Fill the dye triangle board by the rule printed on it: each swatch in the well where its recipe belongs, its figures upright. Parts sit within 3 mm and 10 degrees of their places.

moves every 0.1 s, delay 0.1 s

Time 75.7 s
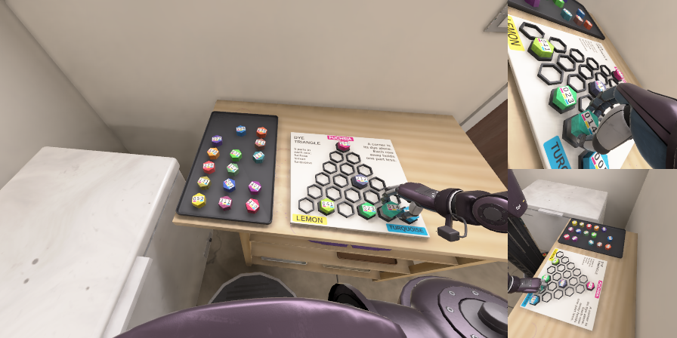C555 R594622302500600500460500592031t512518604i520561605m505561605r491536547l481535543e615540228

R499508500
R499508500
R498507500
R498507500
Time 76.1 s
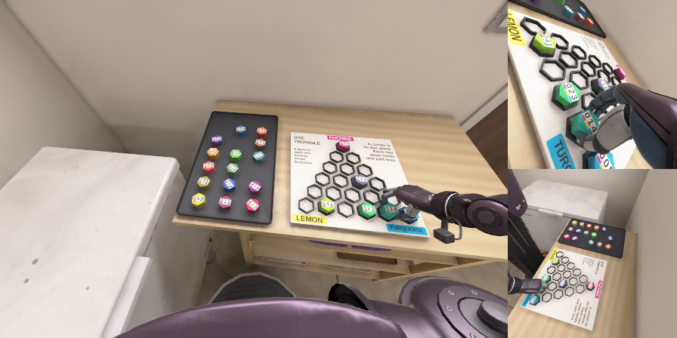C555 R594625301500600500460500592031t512518604i520561605m505561605r491536547l481535543e616541229

R498504501
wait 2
Rt501510498i499495499m500495499
Rt500503500i500498500m500498500
Rt500499500i500501500m500501500
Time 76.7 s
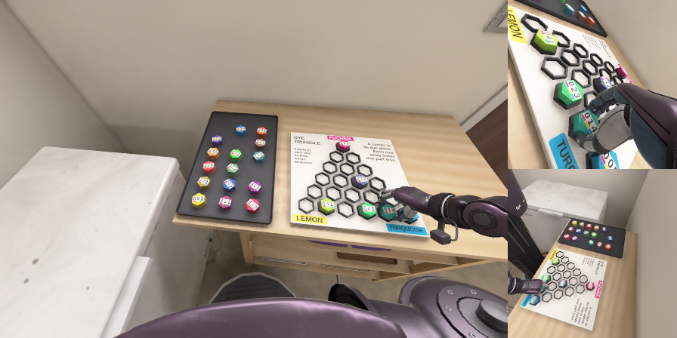C555 R594626301500600500460500592031t512518604i520561605m506561605r491536547l481535543e616541230

Rt500497500i500503500m500503500
Rt500497500i500504500m500504500
hold
Rr500500501l500500501
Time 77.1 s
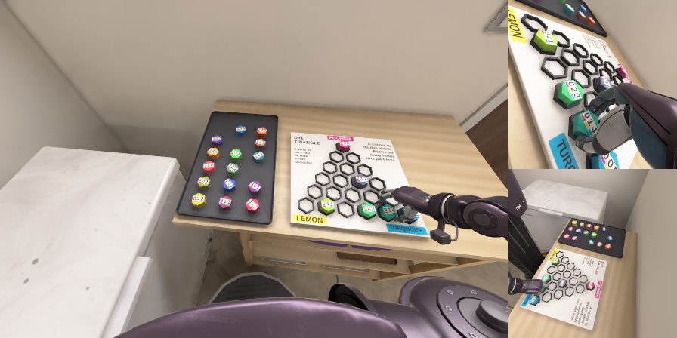C555 R594626301500600500460500592038t512514604i520564605m506565605r491536547l481535543e616541230

Rr501497503l500498504
R498499500r500498505l500499503
R498491500r500499503l501498504
R497482501r500500502l500500502
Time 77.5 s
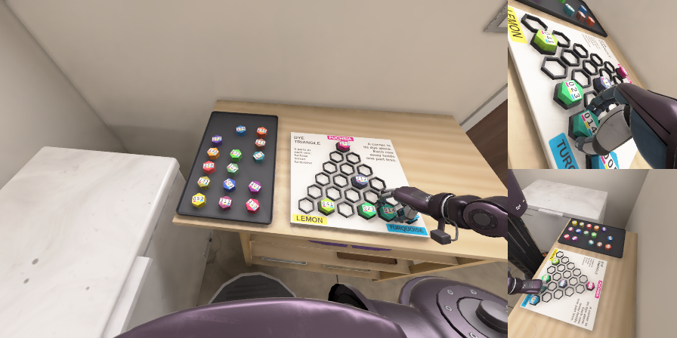C555 R594625301500600500460500592040t512513604i520565605m506566605r491534551l481534546e616541230

R488474506500498500500r500500502
R476473511500496500500l500500501e500501499
R462480518500494500500r500500502l501500501e503510512
R452489524500493500500r500500502
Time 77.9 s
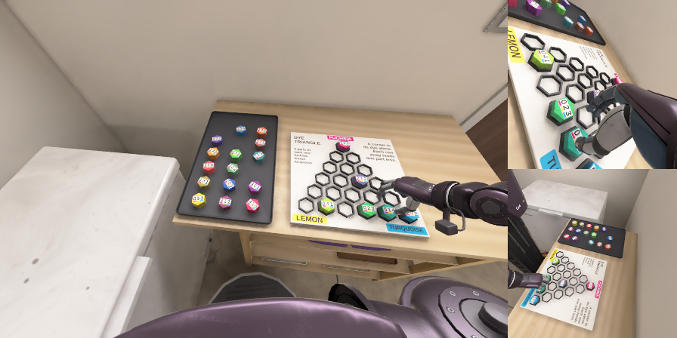C555 R586616305500600500456500590040t512513604i520565605m506566605r492534553l482534548e616541230

R447496527500492500500l500500501
R445500527500491500500r500500502l500500501
R446500526500491500500
R447500525500492501500
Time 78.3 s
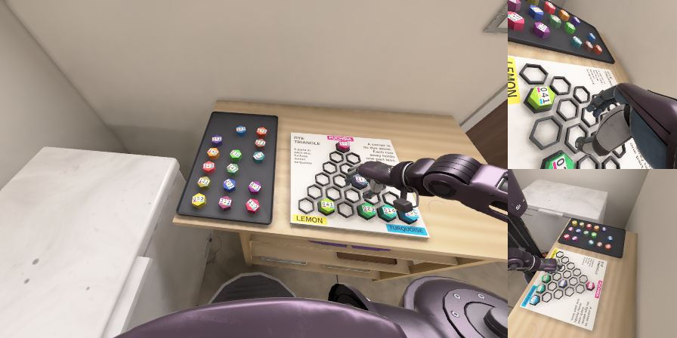C555 R566615315501600500446501584040t512513604i520565605m506566605r492533555l482534549e617550246

R446499526500492501500
R446500526500491500500l500499501
R446500525501491500500
R447499525501491500500
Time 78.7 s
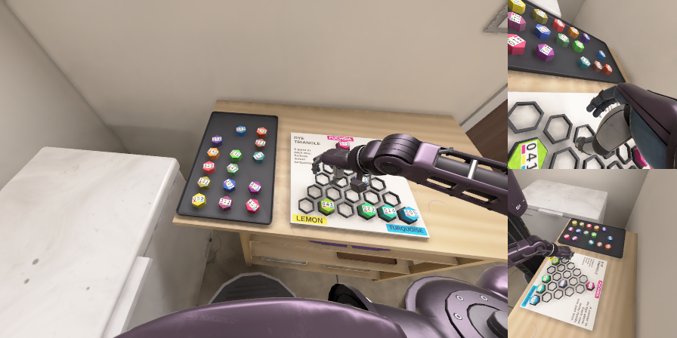C555 R545615325500600500436500577040t512513604i520565605m506566605r492533556l482533550e611561267

R447499525500492500500l501500500
R447499525500492500500e468515549
R447500525501492500500
R447500525501491500500
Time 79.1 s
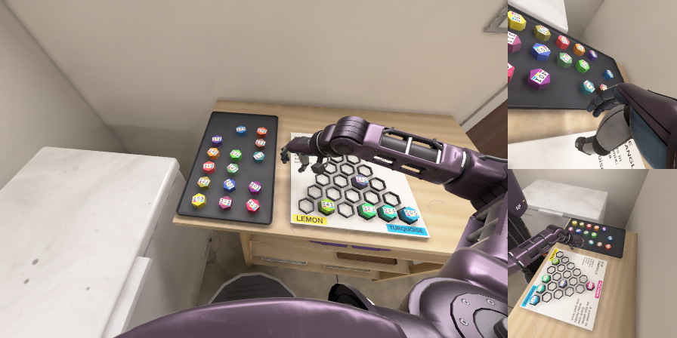C555 R525615335500600499428501569040t512513604i520565605m506566605r492533556l482533550e599568286

R447500525501491500500
R447499525500491500500
R447500525501492500500
R447501524501492500500
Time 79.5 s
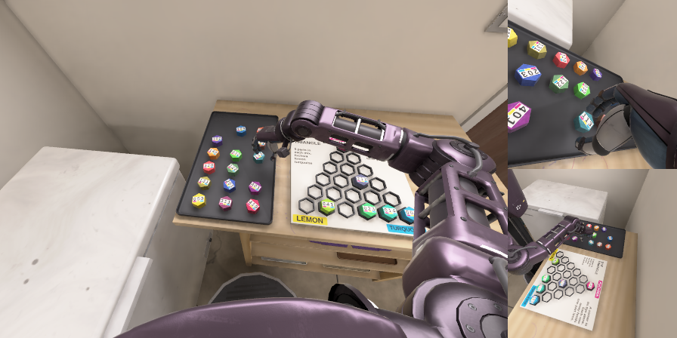C555 R504615346500600499420501560040t512513604i520565605m506566605r492533556l482533550e582571301

R450505523501492500500
R455508521501493500500
R468513515501495501500e468504512
R481514509501497501500
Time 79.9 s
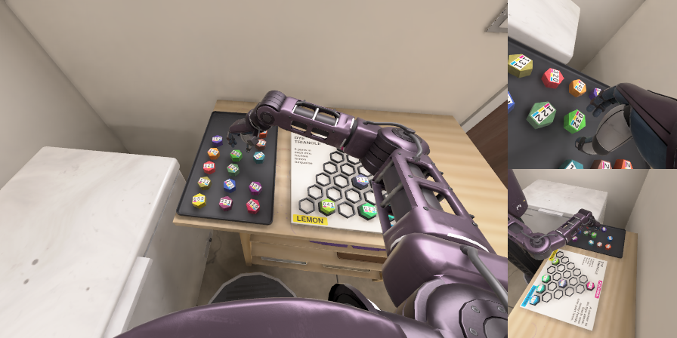C555 R487618354500600499415501552040t512513604i520565605m506566605r492533556l482533550e564573309

R493510503
R498504500
hold
hold
